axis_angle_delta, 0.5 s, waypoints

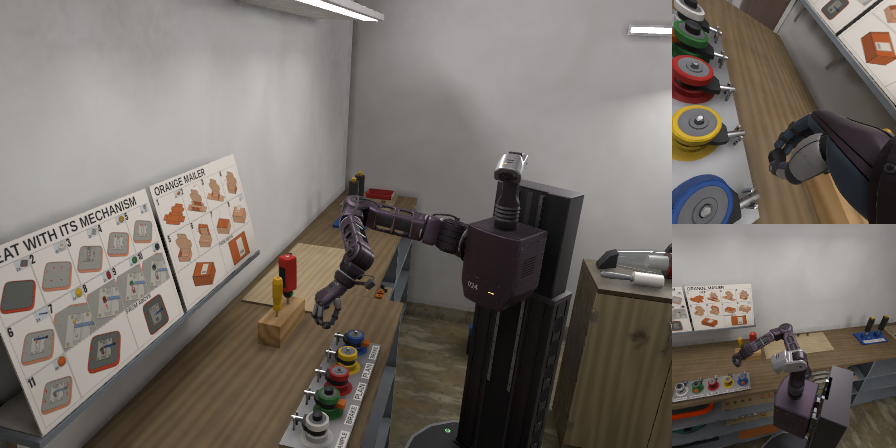R 504 -225 100, 0 0 -100, 97 -25 0, 15, tips 13 26 104, 20 54 105, 5 54 105, -9 35 47, -18 35 43. Base. Camera 1326 761 817, -61 -72 -32, -77 64 4

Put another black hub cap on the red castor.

position: 6.8 10.6 1.2; rotation: 0.37 -0.89 0.28 0.3; gripper: 0.1; thumb: 0.1 1.4 -0.5; index: -0.1 -0.7 -0.2; middle: 0.0 -0.7 -0.3; ring: 0.0 0.0 0.0; little: 0.0 0.0 0.0
base: 0.0 0.0 0.0
